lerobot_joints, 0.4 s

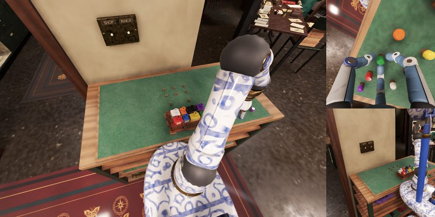R joints 30 29 -34 111 22 47 -76, 292 -359 39, 0 0 -100, 100 0 0, 28, tips 0 -21 147, 19 11 147, -19 11 147. Torso joints 524. Base. Head -15 55. Camera 10 132 661, 55 -15 -82, -26 -97 0
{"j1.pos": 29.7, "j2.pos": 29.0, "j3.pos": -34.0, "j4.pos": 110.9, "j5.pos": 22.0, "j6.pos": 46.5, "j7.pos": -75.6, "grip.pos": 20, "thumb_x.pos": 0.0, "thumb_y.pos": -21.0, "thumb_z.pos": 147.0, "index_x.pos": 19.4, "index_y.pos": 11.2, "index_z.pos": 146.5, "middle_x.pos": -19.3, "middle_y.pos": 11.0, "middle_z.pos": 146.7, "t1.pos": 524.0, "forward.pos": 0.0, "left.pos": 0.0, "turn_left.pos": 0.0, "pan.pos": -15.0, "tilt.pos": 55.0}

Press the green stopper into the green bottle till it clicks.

{"j1.pos": 29.6, "j2.pos": 29.0, "j3.pos": -34.0, "j4.pos": 110.9, "j5.pos": 22.0, "j6.pos": 46.5, "j7.pos": -75.5, "grip.pos": 2, "thumb_x.pos": 0.0, "thumb_y.pos": -12.8, "thumb_z.pos": 146.9, "index_x.pos": 13.0, "index_y.pos": 7.5, "index_z.pos": 146.5, "middle_x.pos": -12.9, "middle_y.pos": 7.2, "middle_z.pos": 146.7, "t1.pos": 524.0, "forward.pos": 0.0, "left.pos": -0.1, "turn_left.pos": 0.0, "pan.pos": -15.0, "tilt.pos": 55.0}
